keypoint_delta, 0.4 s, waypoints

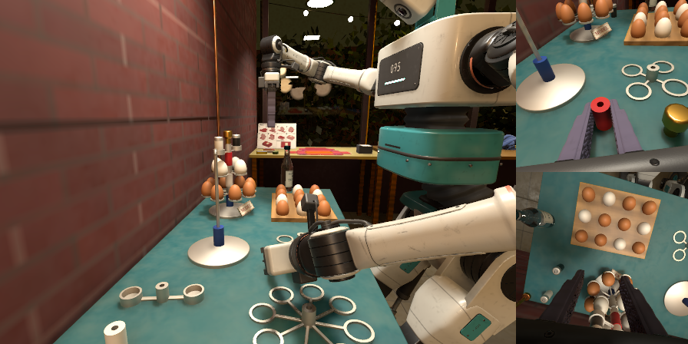R 47 31 978, 0 100 0, 0 0 -100, 56. L 37 313 551, -26 50 83, 96 0 30, 25. Base. Camera 339, 0 21 98, 100 1 0

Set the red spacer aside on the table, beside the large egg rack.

L500501500519500506481500494 B500500500
